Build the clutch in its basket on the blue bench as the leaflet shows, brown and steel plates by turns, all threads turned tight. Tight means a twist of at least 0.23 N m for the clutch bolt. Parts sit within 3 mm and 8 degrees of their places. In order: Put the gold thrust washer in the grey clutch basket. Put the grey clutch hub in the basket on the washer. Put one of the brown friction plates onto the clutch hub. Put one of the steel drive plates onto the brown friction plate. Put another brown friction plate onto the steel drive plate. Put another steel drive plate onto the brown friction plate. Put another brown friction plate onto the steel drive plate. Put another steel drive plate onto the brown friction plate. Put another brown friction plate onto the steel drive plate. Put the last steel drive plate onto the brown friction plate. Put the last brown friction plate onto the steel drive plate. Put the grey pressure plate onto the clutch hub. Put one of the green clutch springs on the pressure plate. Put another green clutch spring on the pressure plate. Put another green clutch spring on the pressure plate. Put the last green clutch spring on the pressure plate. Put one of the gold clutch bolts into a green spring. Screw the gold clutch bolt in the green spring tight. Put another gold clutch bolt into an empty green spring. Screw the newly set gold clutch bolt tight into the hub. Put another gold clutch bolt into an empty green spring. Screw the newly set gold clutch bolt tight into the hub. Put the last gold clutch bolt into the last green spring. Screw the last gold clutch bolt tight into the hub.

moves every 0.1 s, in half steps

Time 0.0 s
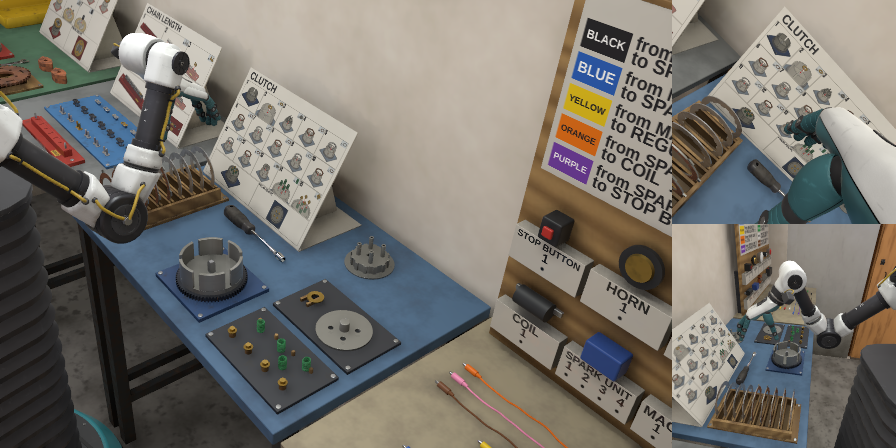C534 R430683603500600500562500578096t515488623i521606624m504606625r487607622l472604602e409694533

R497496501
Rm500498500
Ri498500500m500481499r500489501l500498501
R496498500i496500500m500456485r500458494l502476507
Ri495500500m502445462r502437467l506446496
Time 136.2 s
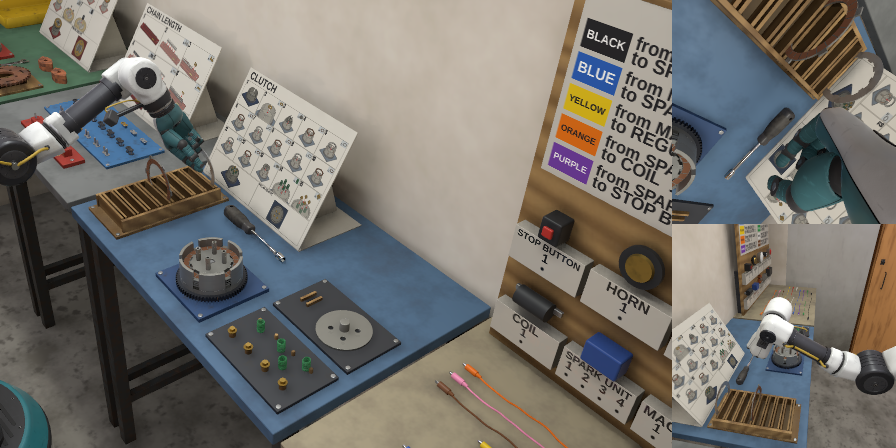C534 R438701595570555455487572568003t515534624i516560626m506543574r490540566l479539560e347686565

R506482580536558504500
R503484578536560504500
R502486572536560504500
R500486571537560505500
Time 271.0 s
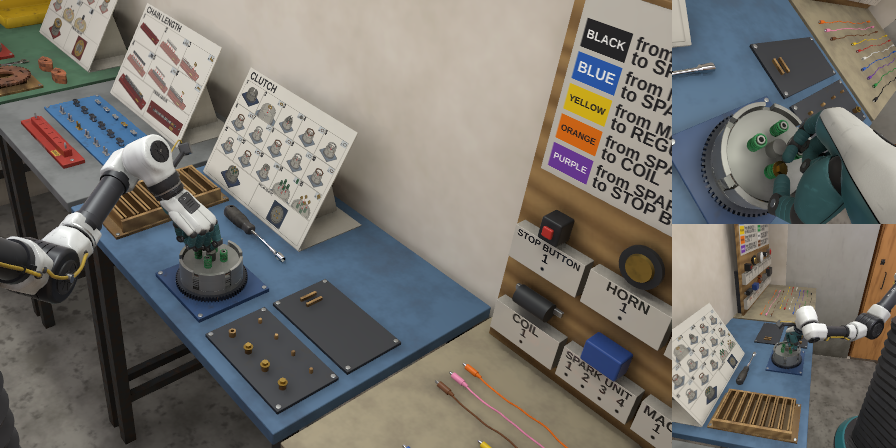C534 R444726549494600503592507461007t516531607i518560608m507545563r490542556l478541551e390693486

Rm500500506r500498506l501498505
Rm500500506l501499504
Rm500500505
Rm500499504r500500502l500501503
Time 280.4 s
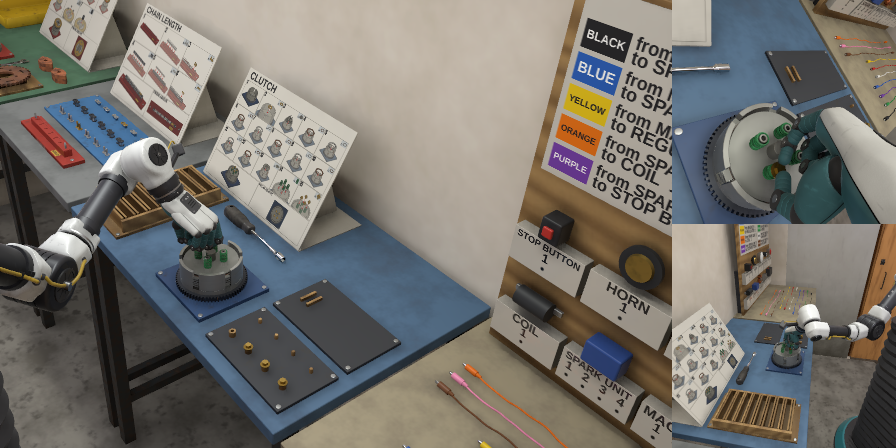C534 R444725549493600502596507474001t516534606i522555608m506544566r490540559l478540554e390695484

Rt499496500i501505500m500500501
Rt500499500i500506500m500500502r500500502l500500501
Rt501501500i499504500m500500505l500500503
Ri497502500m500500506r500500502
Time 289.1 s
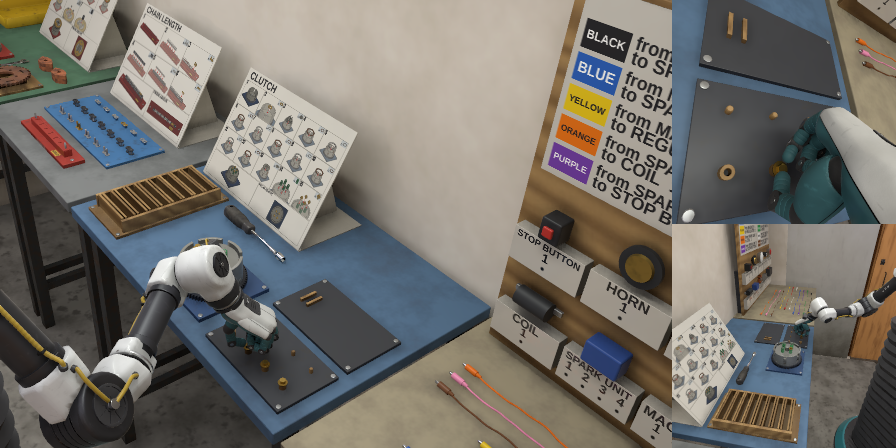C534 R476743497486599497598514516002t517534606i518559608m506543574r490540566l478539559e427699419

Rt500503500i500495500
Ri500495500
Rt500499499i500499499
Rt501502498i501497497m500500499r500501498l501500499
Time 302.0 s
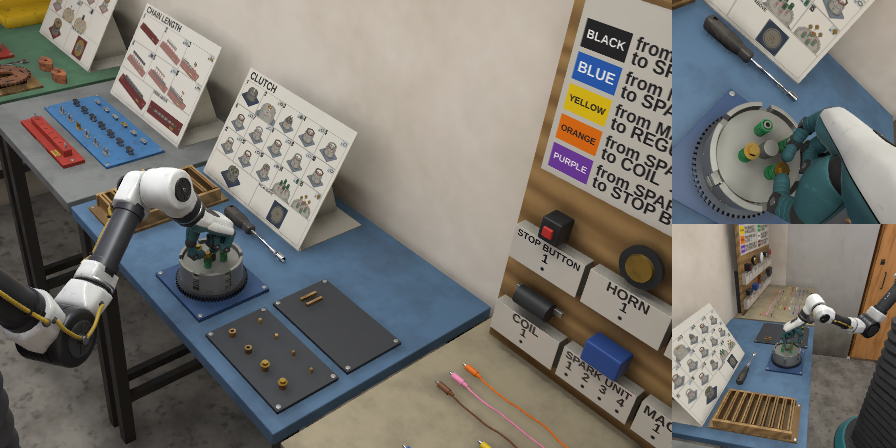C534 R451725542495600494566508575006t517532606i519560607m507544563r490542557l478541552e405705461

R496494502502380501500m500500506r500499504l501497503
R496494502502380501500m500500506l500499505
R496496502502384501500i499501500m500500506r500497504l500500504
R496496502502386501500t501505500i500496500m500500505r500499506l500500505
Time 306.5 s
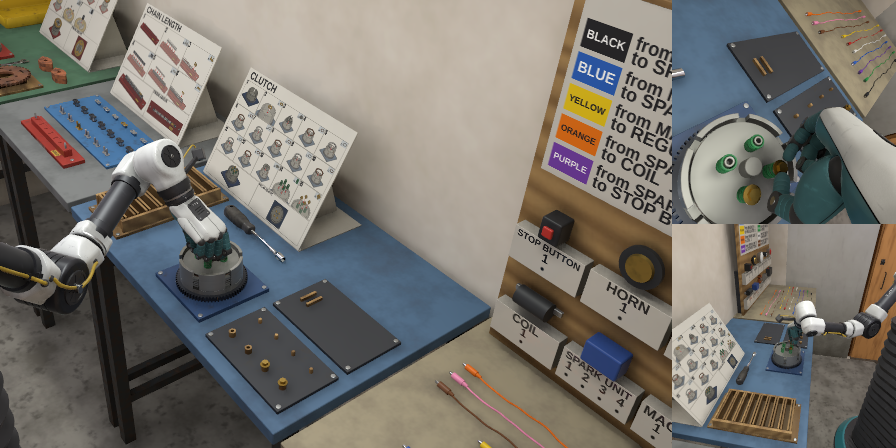C534 R450724542493600503590508457006t517532606i518562608m507544574r490541566l479539560e395695482

R501498498501426498500
R501498498501402498500
R503496499501388498500
R502496501501382498500
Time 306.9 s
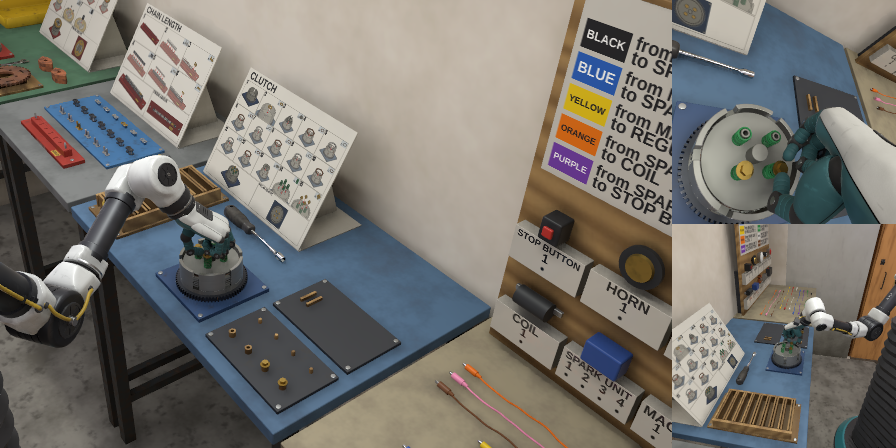C534 R451725542493600498595507529006t517532606i518562608m507544574r490541566l479539560e396703471

R501498503501380498500
R498496503500382500500
R498496503502382501500
R498496503502380501500
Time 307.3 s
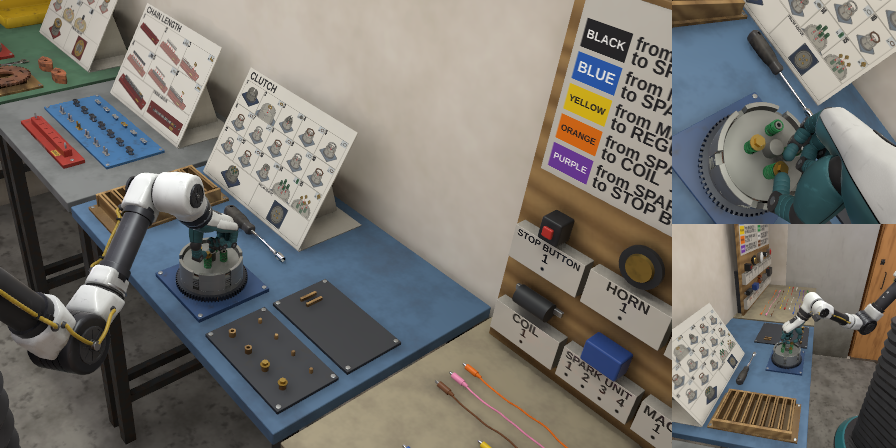C534 R451725542498600493540507592006t517532606i518562608m507544574r490541566l479539560e409705458

R496496502502380501500
R494496501501384503500
R496496500501386503500t500504500i500495500
R497496501501386503500t500505500
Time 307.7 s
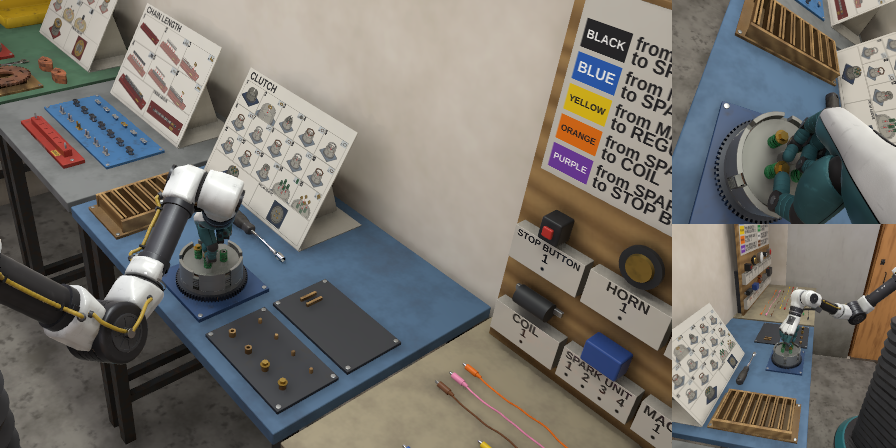C534 R451725543504600493458508590003t517534606i518560608m507544574r490541566l479539560e424697457

R497494501502386501500i500495500
R496496500499396502500t500501499i501497498
R494498498499412502500t501505497i502493495m500500497r500500497l500500498
R494496498499452502500t501509495i502489493l501500497
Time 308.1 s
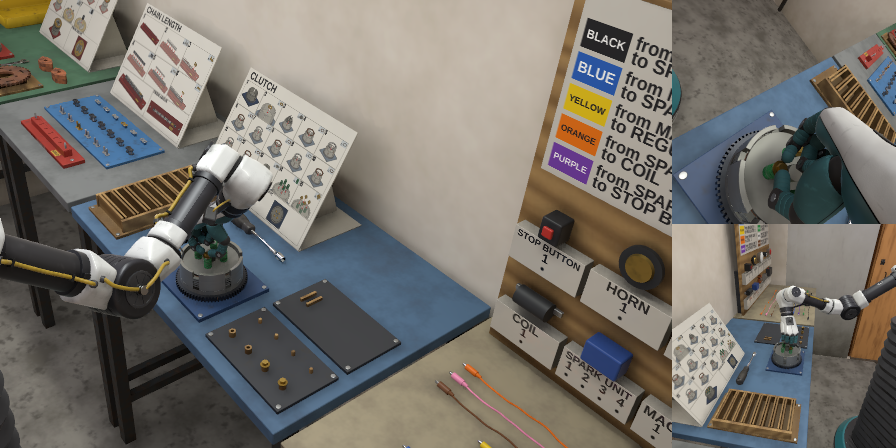C534 R450725543506600497410507542002t518535606i519559608m507544573r490541564l479539558e427687472

R497496498500498500500t501508495i502490494m500500497r500500497
R499496497500548500500m500500497r500500497l501501497
R502496497500586500500t501509495m500500497
R500496496500610500500t501509496m500500497r500500497l500500498
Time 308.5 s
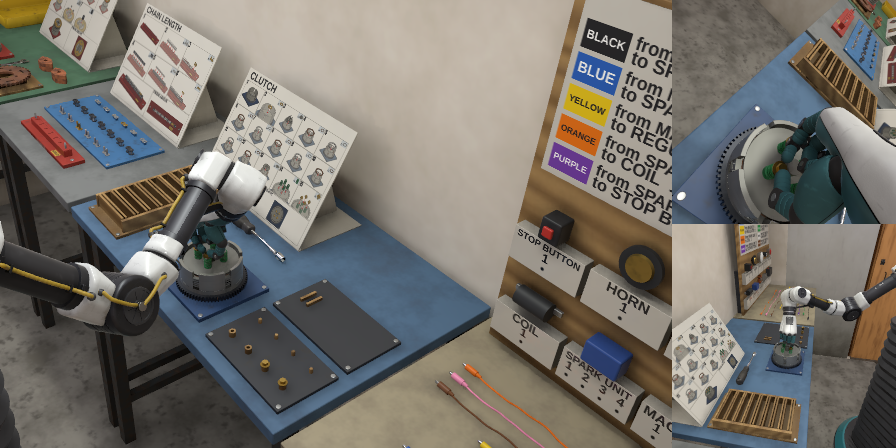C534 R451725543504600494434507574002t518535606i519559608m507544569r491541561l479540555e427691466

R500496496501616498500m500500497r499500497l500500498
R500498496501618498500
R498496496500616500500m500500497r500501497l500501498
R498496496500616500500
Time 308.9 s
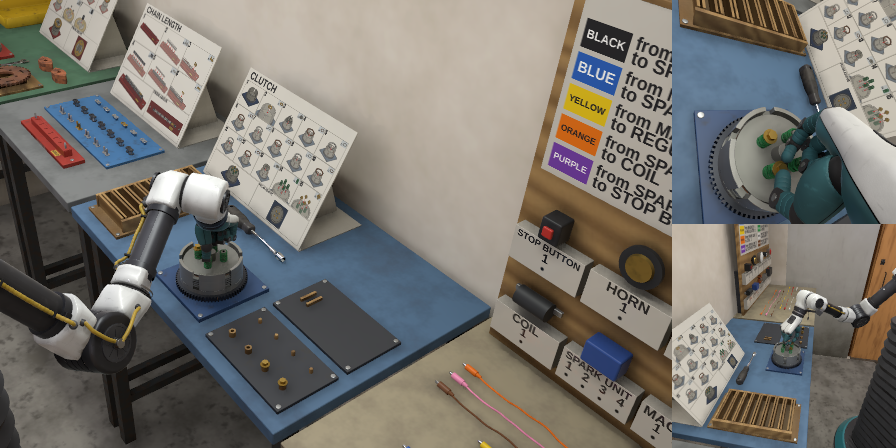C534 R451725543498600493511508599002t517535606i519559608m507544565r490541558l479540553e420701455

R498498496501616498500m500500497l500501498
R496498495499618497500
R496496495498618499500m500501498r499501499l500501499
R495496497498618499500
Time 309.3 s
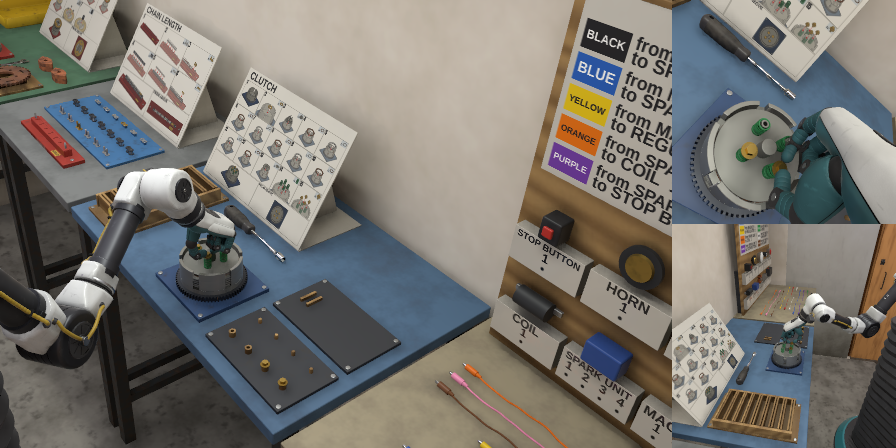C534 R451725542493600496581508558002t518535606i519559608m507544563r490542556l478541551e403706462

R495496497499618497500
R495498497499618497500
R494498498498616499500
R494496498498598499500
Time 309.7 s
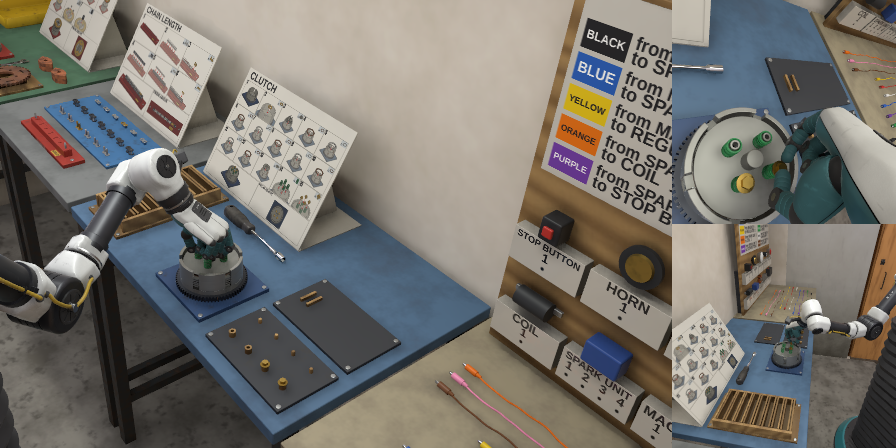C534 R450725541493600502597508479002t518535606i519559608m507545562r490542556l478542551e395700476

R496496500498574499500t501507496r500501500
R497496501500520500500t500503499i500495498
R499496502500458500500t500499500i500501500r500499500
R500498500500412500500t500498501i500503500r500499500
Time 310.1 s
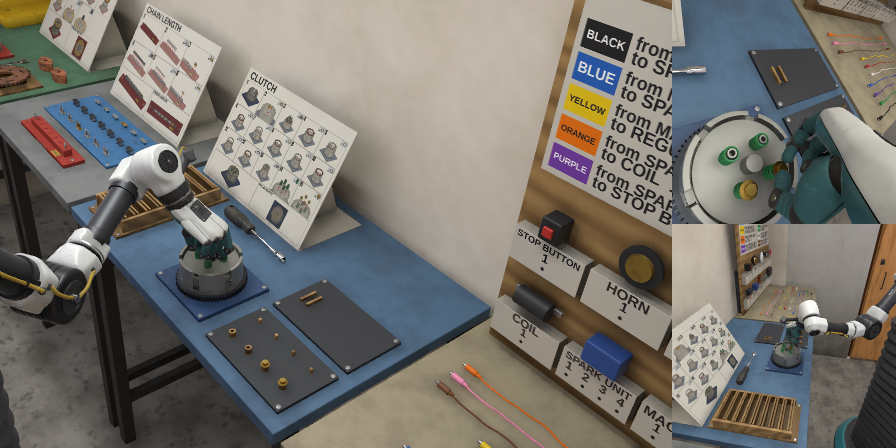C534 R450725542492600501598508480003t518535606i519560608m507545562r490542556l478542551e395698479

R500498500500390500500
R500496500501382498500t500498500
R501496503501380498500
R501496503503378499500m500500502r500500501l500499501
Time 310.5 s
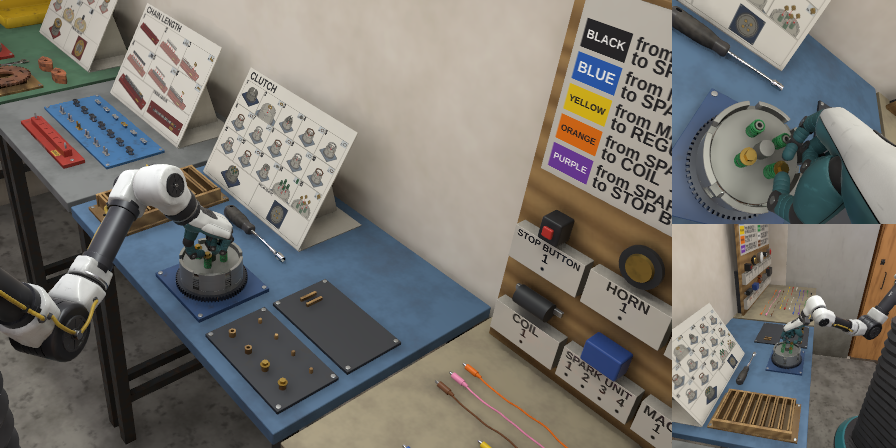C534 R451725542494600495579508561006t518533606i519562608m507545562r490542556l478542551e399705465

R498494503502378501500m500499506r500498503
R496494502502378501500m500499508r500499506l501498505
R496496502502380501500t500500501i499500500m500499507r500499504l501499504
R496496502502380501500m500500505r500500503l501498504
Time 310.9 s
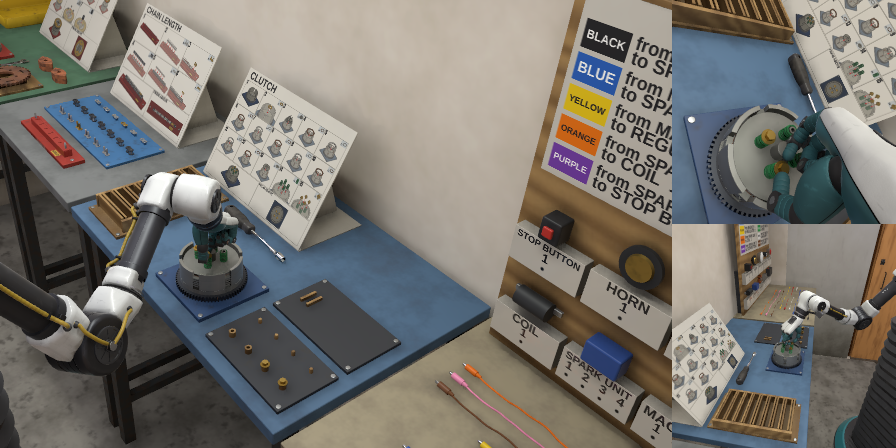C534 R451725543500600492504508600006t518532606i518562608m507543571r490540561l479540555e416703456

R496494502502382501500i500498500m500500504r500500505l500500505
R496494502501384503500t500504500i501494500l500500504
R497496501501386503500
R496496500501392503500t500502500i500497500
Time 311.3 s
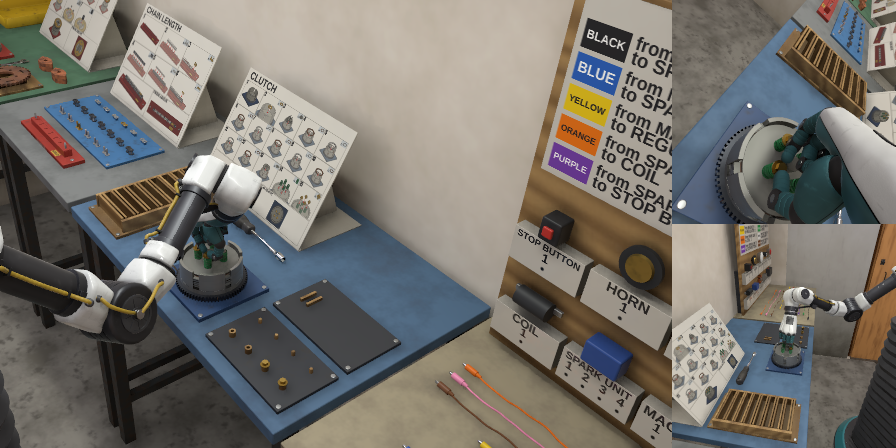C534 R451725543505600495429507570002t518535607i518560610m507543574r490540566l478539560e427693463

R492498497499402502500t500502498i501496496m500500499r500500499l500500499
R494498498500434500500t501506496i502492494m500500497r500500497l501500497
R497496498500484500500t501509495i502489493
R500496496500536500500t500508496i501491495m500500497r500500497l501501497
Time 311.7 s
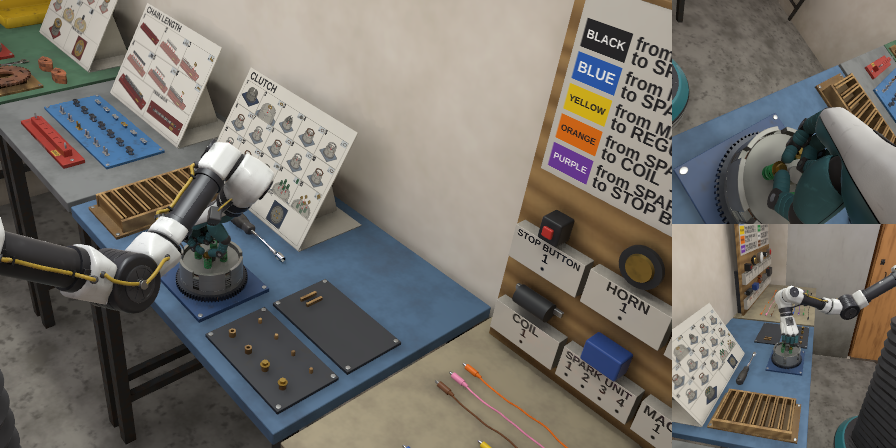C534 R450725543506600497410507543002t518534606i518559608m507543571r490540563l479539557e426686474

R502496497500578500500t500504498i501494497m500500497r500500497
R502496497500604500500i501495497m500500497l500500498
R502498497500614500500t500505498i501494496m500500497r500500497l500500498
R499498497501616498500i501496498m500500497l500500498
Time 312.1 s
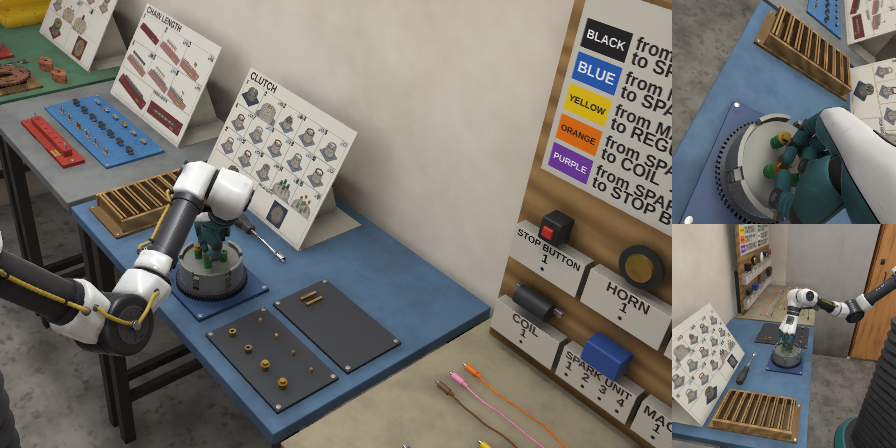C534 R451725543502600493462507592000t517535605i519557607m507544567r490540560l479540554e426695459

R498496499501618498500t501505498i501494498m500500497r500501497l500501498
R498496499501618498500t501506498m500501498
R497498498500618500500t501507497i501493497r500501499l500501499
R498498496500618500500t501508496i501492496r500502499
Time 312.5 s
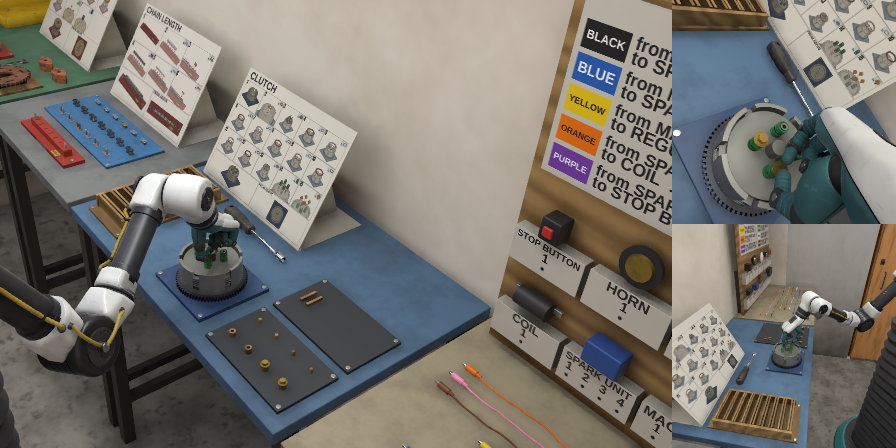C534 R451725542496600494544508589000t517535606i519557607m507544565r490541558l478541552e413704456

R498498496501620498500t502509496i502491496
R497498498499618497500i502491495m500500499
R495498497498618499500t501510495i502490495l500500499
R494498498498618499500
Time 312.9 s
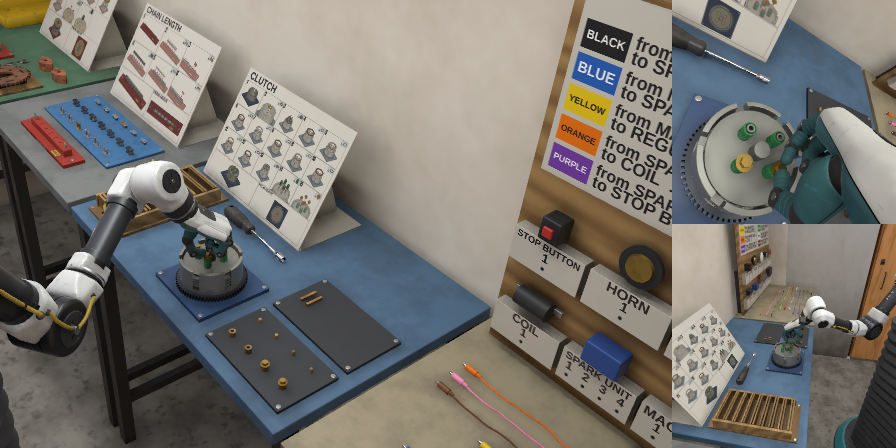C534 R451725541492600499596508526000t518535606i519556608m507544564r490543557l478541552e398704467

R494498498498618499500
R494498498498608499500t501511494i502490494m500501499r499501499
R494498501498584499500
R496498502498556499500t500506497i500494497r500500499
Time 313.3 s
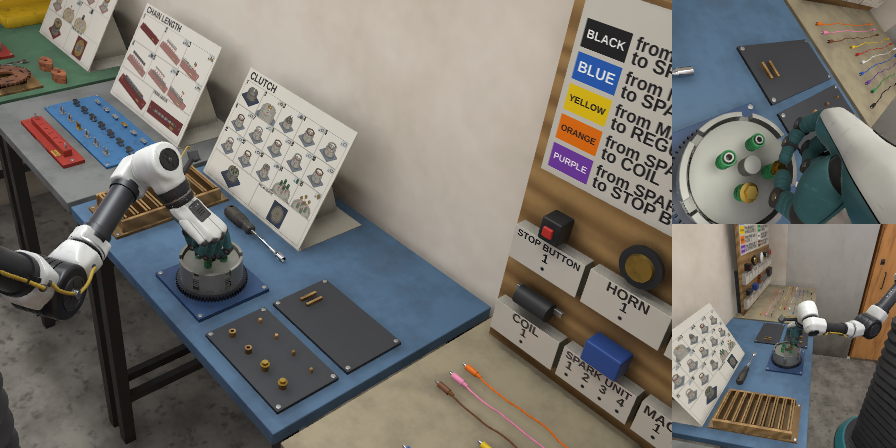C534 R450725541493600503591507459001t517535606i521556608m507545563r490543556l478541551e395697480

R497498501498526499500t500501500i498499500m500499501r501499501
R497498501500508500500t501498500i498502500
Rt501496501i499504500
Rt501496501
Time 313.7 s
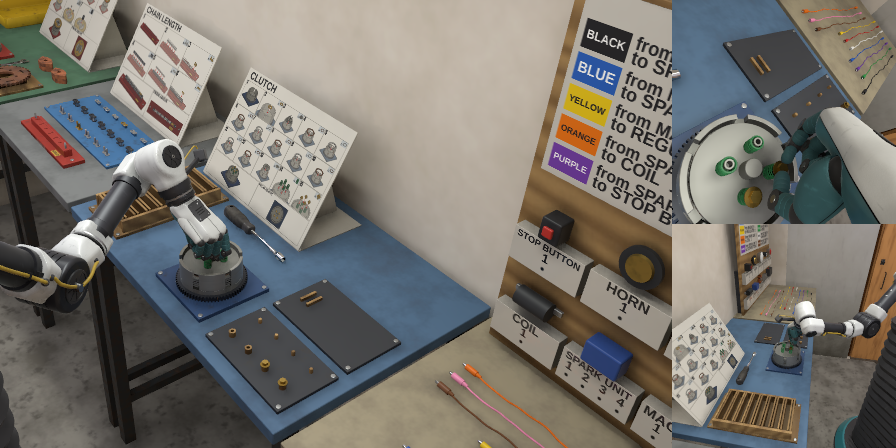C534 R450725542493600503588507453004t518533606i519559608m507544564r491542557l478541551e395695483

Rt500498500
Rt500500499
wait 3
R500496500501464498500
R500496500501426498500
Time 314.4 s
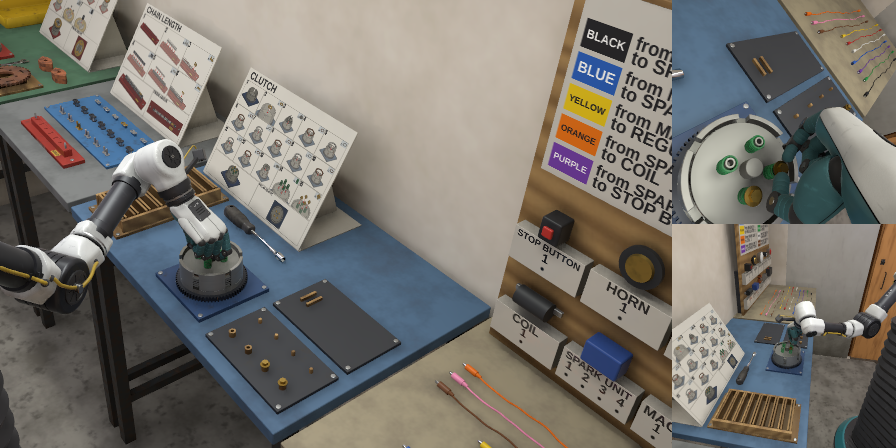C534 R450725542493600503592507461005t518532606i518560608m507544564r491542557l478541551e395696481

R501496498500398500500i500502500m500499504r500499502l501498502
R500496500500386500500t500500501m500500506r499499504l501498506
R502496501501380498500m500500506
R501496503501378498500m499500505r499500504
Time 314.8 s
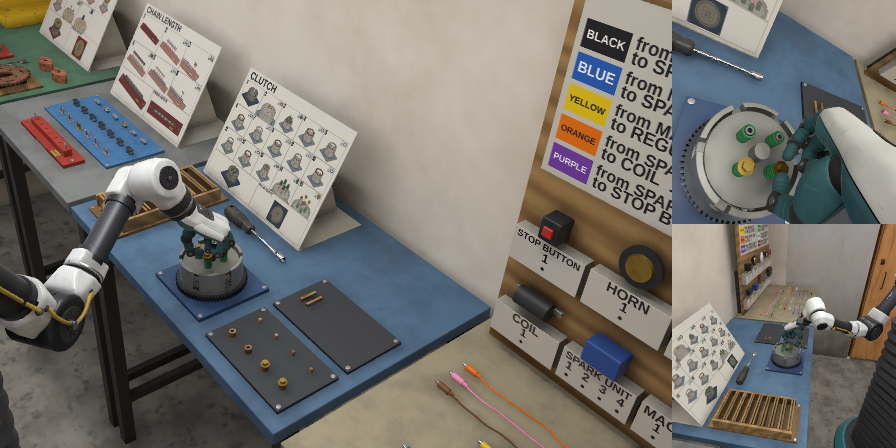C534 R451725542493600497592507538006t518532607i518562608m507544570r490541561l479539556e397704467

R500496504501380498500m499500504l500500502
R498496503502380501500r500500502l500500502
R496496502501380503500r500500502
R496496502502378501500m500500501l500500501
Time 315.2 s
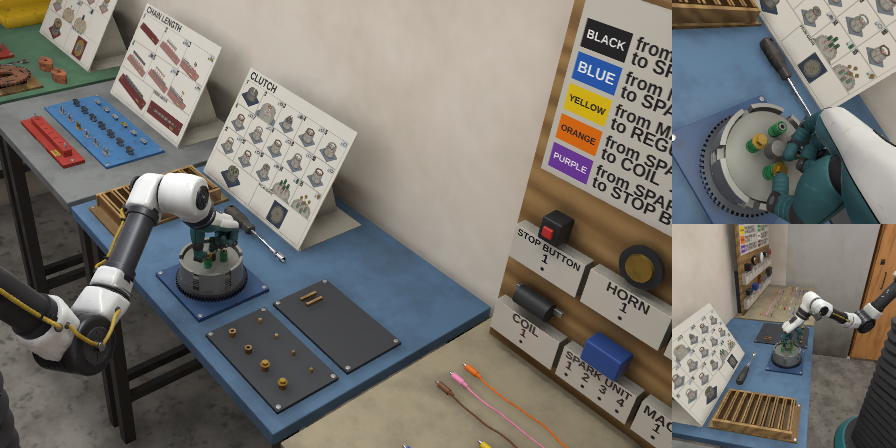C534 R451725543498600493529508595006t518532607i518562608m506544573r490541564l478539559e413704456

R496496502502382501500
R497496501499384502500t500505500i500495500r500499502
R496496500499384502500
R494496501501386503500i500495500
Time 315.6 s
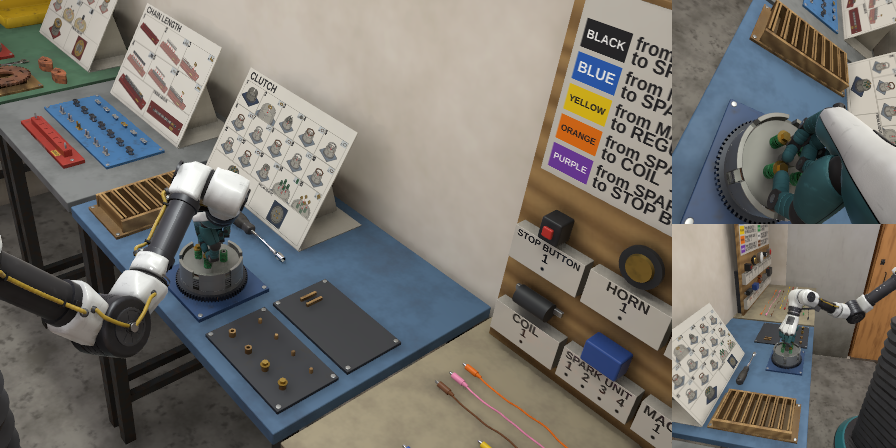C534 R451725543505600493447508585002t518535607i518560609m506544574r490540566l478539559e426695461

R494496501501394503500t499499499i500498499
R494498498499408502500t500503497i502494496m500500498r500500498l501500499
Rt500508495i502490494m500500497r500500497l501500497
R497496498500498500500t501509495i502489494m500500497
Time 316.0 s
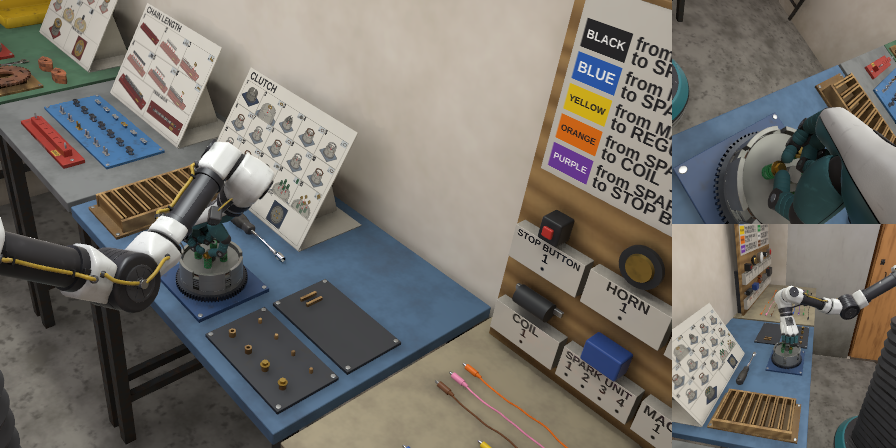C534 R450725544506600497408507539000t518535606i519556607m506544572r490540565l479539558e426686475

R499496494500548500500t501510495i501491495m500500497r500500497l501501497
R500496496500586500500m500500497r500500497
R500496496500608500500m500500497l501501498
R499498497500614500500m500500497r500500497l500500498
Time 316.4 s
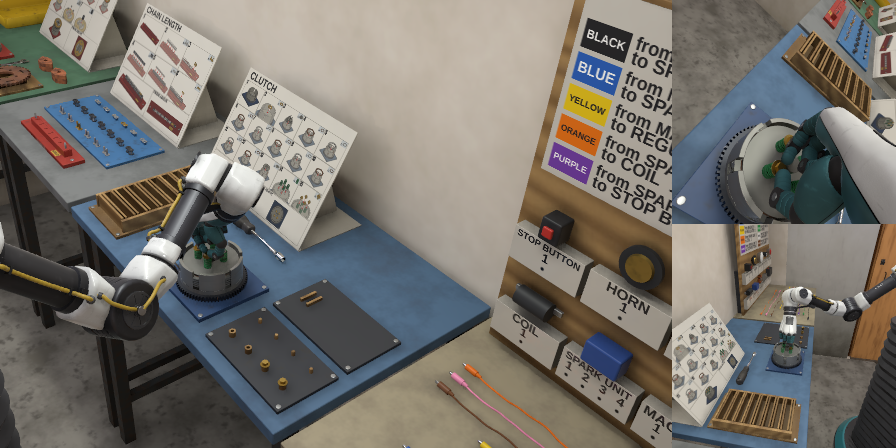C534 R451725543504600494440508579000t517536606i519557607m506544568r490540561l479540555e427693462

R498498496501618498500
R498498496501616498500m500500497r500501497l500500498
R497498498503616499500
R497498498500616500500
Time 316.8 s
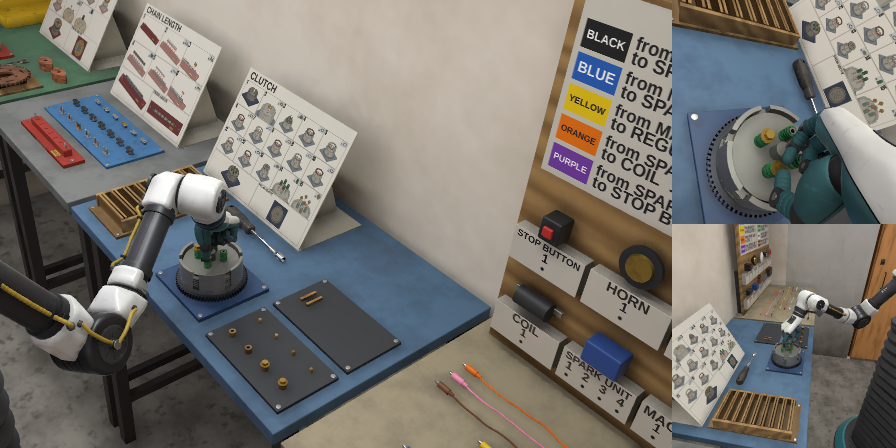C534 R451725542499600493519507598000t517536606i519556607m506544565r490541558l479540552e416703455

R497498498500616500500m500501498r500501498l500501499
R497498498501616498500
R495498497499618497500
R494498498498618499500
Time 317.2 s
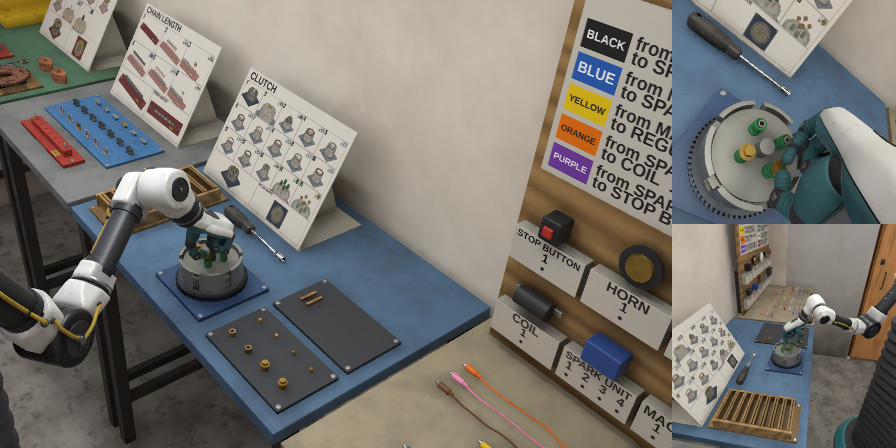C534 R451725542493600497585508552000t517536606i519557607m506545563r490542557l478541551e400705464

R496496500498616499500r500501499l500501499
R494496501499614497500
R494496501499600497500
R496496502499576497500i502492495
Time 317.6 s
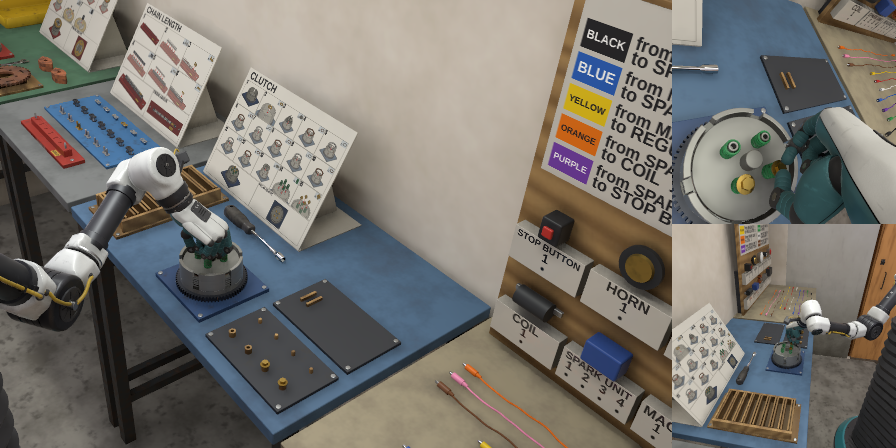C534 R450725541493600502597507476000t517536606i519557607m506545563r490543556l478542550e394699478

R499496502500520500500t501504498i501496498
R499498502500458500500t500499500i500501500
R501498503500414500500t500497501i499502500
R502498501500392500500t500496502i499503500
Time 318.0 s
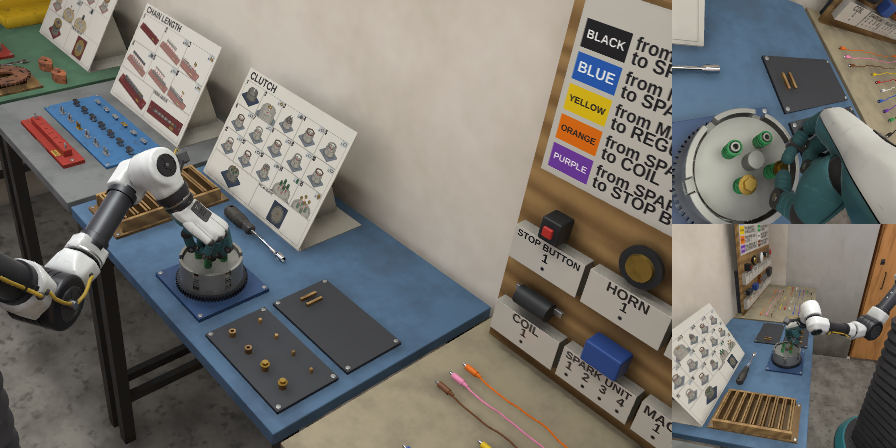C534 R450725542492600500599508493002t517535606i518558607m506545563r490543556l478542550e395700475

R502496501501382498500t500497501
R499494502501380498500t500499499i499503500m500500501r500499501l500499501
R499496502501382498500i500502500
R498496503502380501500m500499505r500499504l500500503
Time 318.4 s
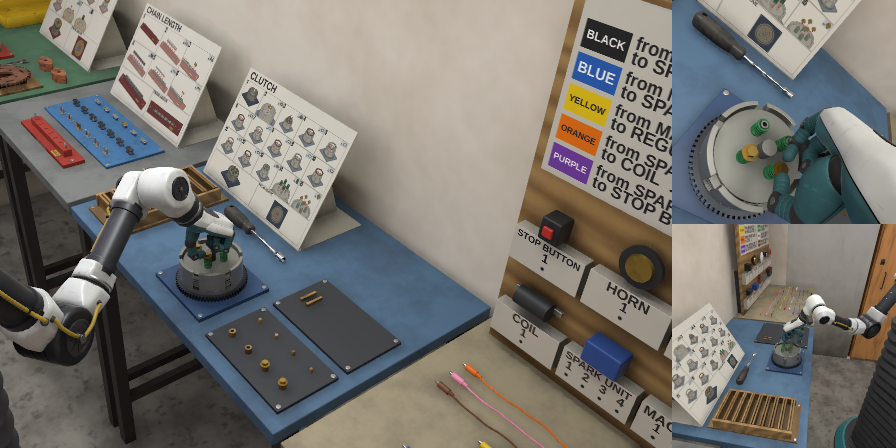C534 R451725542496600494570507571006t517532606i518561607m506545564r490542557l478541551e403706462

R498496503502380501500m500499507l501499503
R496494502502380501500m500499507r500499507l501498506
R496496502502382501500t500500501m500500505
R496494502501384503500m500500504r500499504l501499504
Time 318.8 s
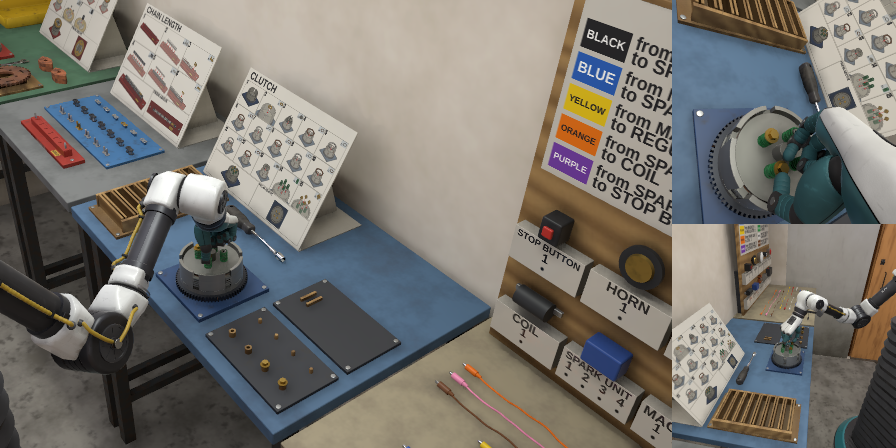C534 R451725543502600492492508599005t517532606i518561607m506543572r490540563l479539557e420700456

R494494501501386503500t500504500i500496500r500500503l500500503
R494494501501386503500t500505500
R494494501502394501500i500496501l500500501
R492498497499404502500t500500499i500498499
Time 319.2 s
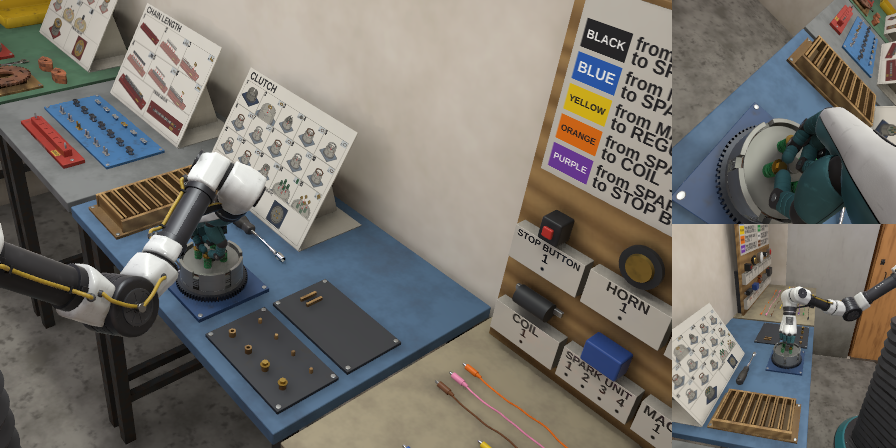C534 R451725543506600496422507562000t517536607i518558608m506543574r490540566l479539560e427690468

R494496498500436500500t501501498i501498498m500500498r500500498l500500498
R497496498500484500500t501502498i501497498r500500497
R499496497500534500500t501503499m500500497l501500497
R500498496500576500500t500504499m500500497r500500497l501501498
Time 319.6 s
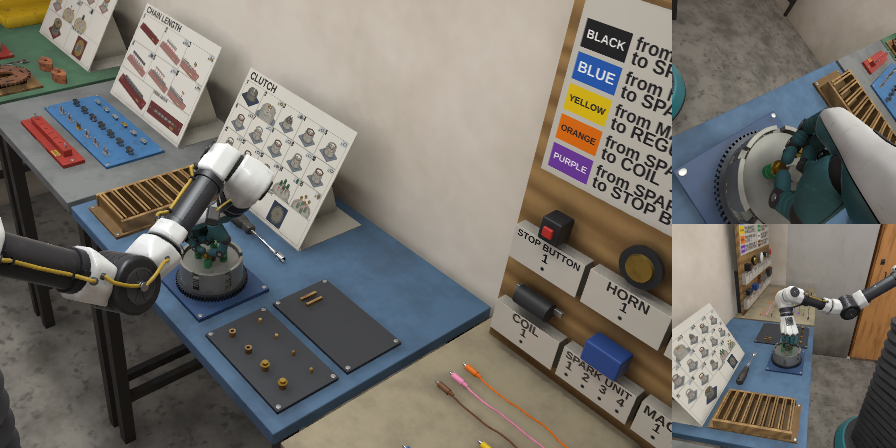C534 R451725544506600497413507548000t517535606i519557606m506543572r490540564l479539558e427687472

R500498496500602500500i500497499m500500497r500500497l501501498
R500498496500614500500t501505498i500496499m500500497l500500498
R499498497501616498500t502506498m500500497r500501498l500500498
R498498499501616498500i501495498m500501498r499501498
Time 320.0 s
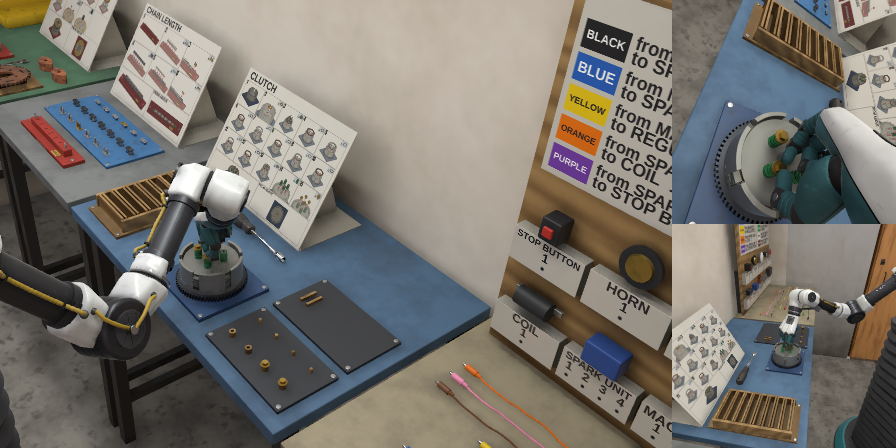C534 R451725543502600493471508595000t516536606i519557607m506543568r491541561l479540555e424697457

R498498499501616498500t502507497i501494497m500501498l500501498
R498498499501618498500i501493497r499501498
R497498498501616498500t502508496i501492496
R497500498501616498500
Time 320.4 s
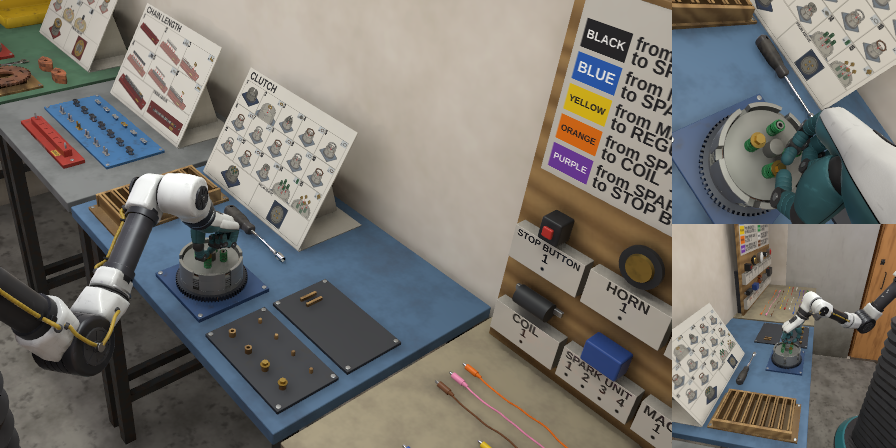C534 R451725542496600494552507585000t517536606i519556607m506544566r490542558l478541553e409705458

R497500498500616500500t503510495i502492495m500500499r500501499l500500499
R497500498500618500500
R496500500498616499500t503511495i502491495m500501498r500501498l500501499
R494498501498616499500
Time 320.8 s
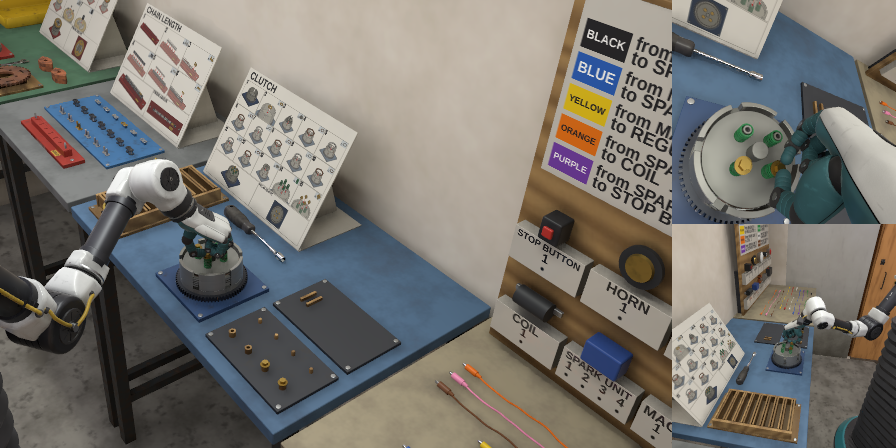C534 R451725541492600499598508518000t517536606i519556607m506545565r490543557l478541552e396703470

R494498501498604499500
R496498502499584497500
R498498503499556497500t501506497i500495497
R499498502498528499500t500501500i500499500
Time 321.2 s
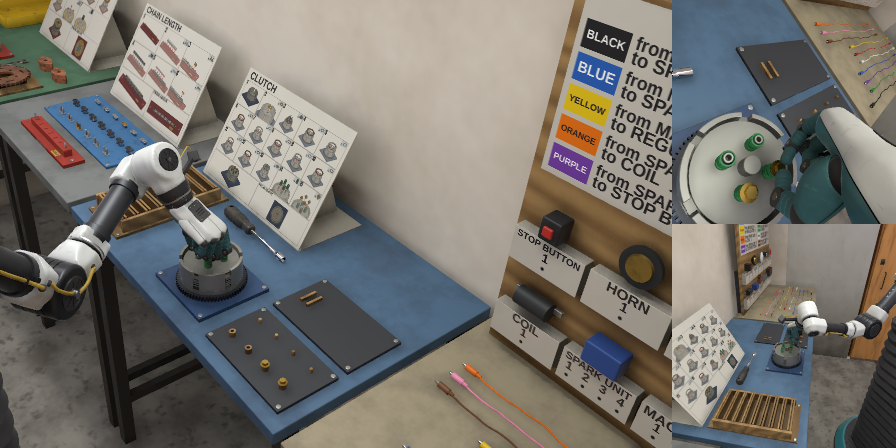C534 R450725541494600503591507459000t517536606i519556607m506545564r490543557l478542552e395696481

R499498502t500498500i500502500
Rt501495502i500504500
Rt501496501i500504500
hold
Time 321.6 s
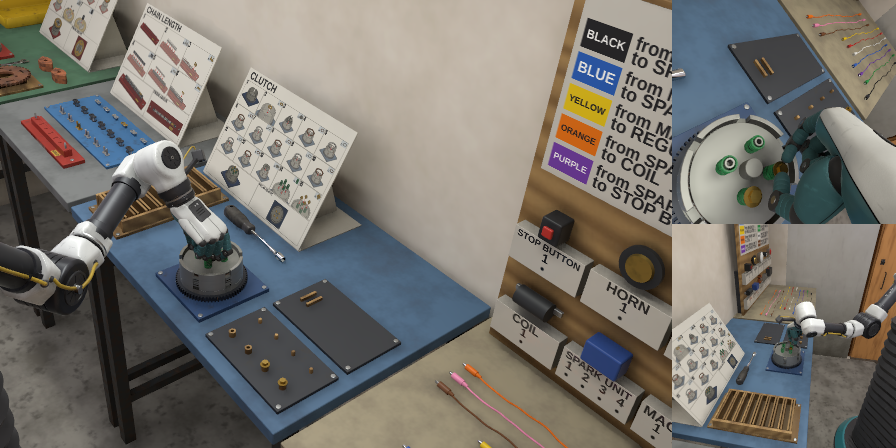C534 R450725542494600503590507456005t517532607i519560607m506545564r490543557l478542552e395695482

Rt500500499i500502500m500499503r500499502l500500501
Ri499501500m500499505l500498504
Ri499501500m500500506r500498506l501498505
Rm500500506r500500504
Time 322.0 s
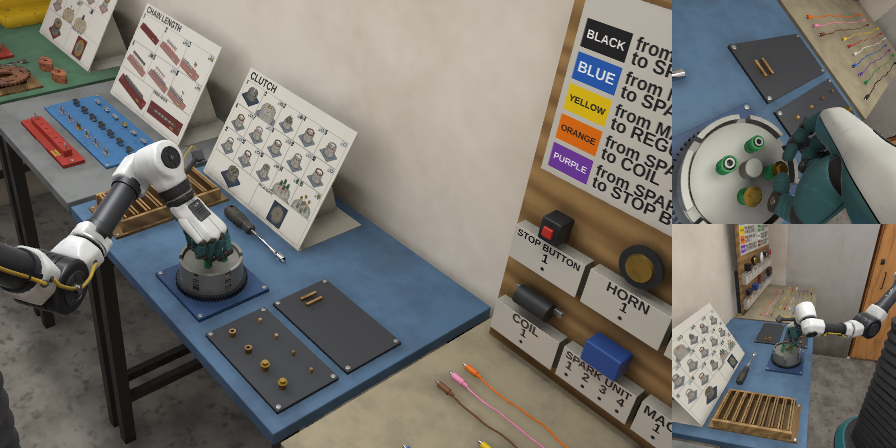C534 R450725542494600503590507456006t517532606i518561607m506544568r490541560l478540555e395695482

Rm500499505r500500504l500500503
Rm500500502r500500502l500500502
Rm500500502r500500502
R497496498500484500500r500500502l501500501
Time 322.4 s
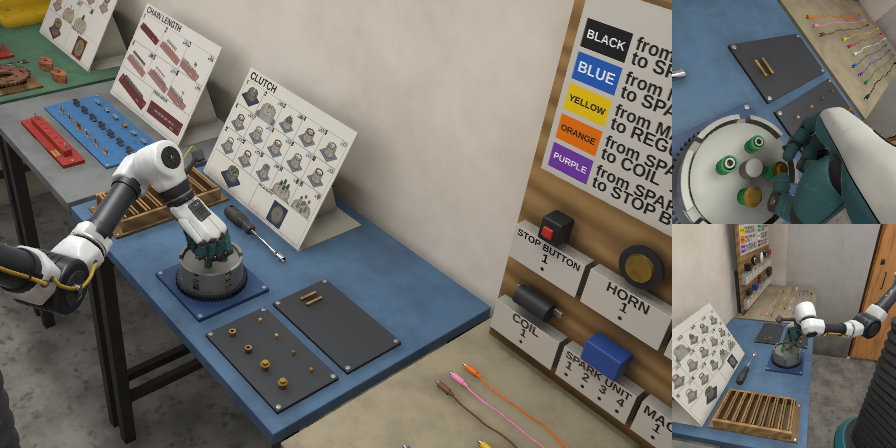C534 R450725542494600503590507456006t517532606i518562608m506544573r490541564l478540558e395695482

R498496499502450501500
R498498499502416501500r500499501
R500498500500396500500r500499501l500499501
R500498500500384500500
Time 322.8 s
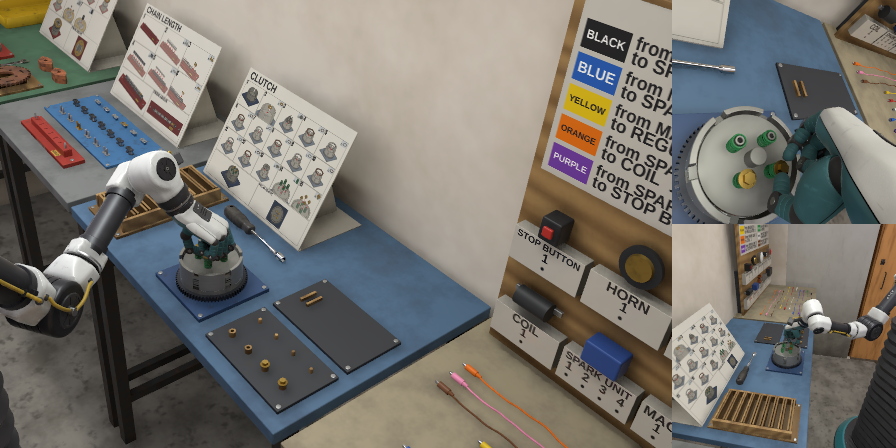C534 R450725542492600499599508507006t517532606i518562608m506544574r490541565l479539559e395702473

R500496500501380498500
R499496502503380499500
R498496503502380501500
R498496503502380501500
